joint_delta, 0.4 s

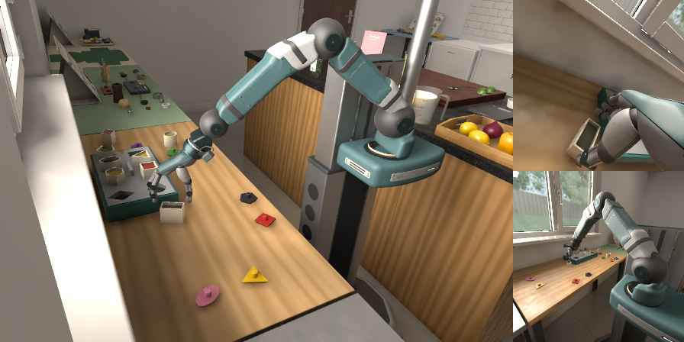R joints 104 43 91 8 16, -74 -649 73, 15 -7 -99, -44 -90 0, 74, tips 15 2 124, 24 91 126, 7 91 125. Torso joints 635. Base. Camera 779 -871 643, -76 43 -48, 47 88 5

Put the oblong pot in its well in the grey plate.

R500534497470500489t500506500i500495500m500493500 B500500500
